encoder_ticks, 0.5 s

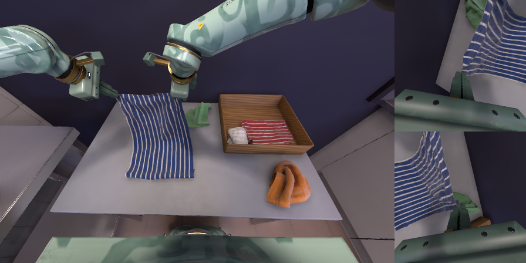R joints 133 -2 -126 90 -95 50 -13, 550 67 1048, 47 20 -86, 88 -6 47, 2. L joints 116 66 -105 109 106 -70 -24, 553 303 1048, 47 -21 -86, -88 -8 -47, 1. Torso joints 309. Base. Head 0 52. Camera 153 0 1337, 62 0 -79, 0 -100 0
3563,2029,619,3070,972,2618,1899,2,3371,2800,853,3285,3252,1250,1771,1,309,0,0,2048,2048,2640

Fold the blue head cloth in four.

3540,2013,602,3040,955,2608,1902,6,3347,2778,851,3257,3224,1275,1766,0,309,0,0,2048,2049,2639
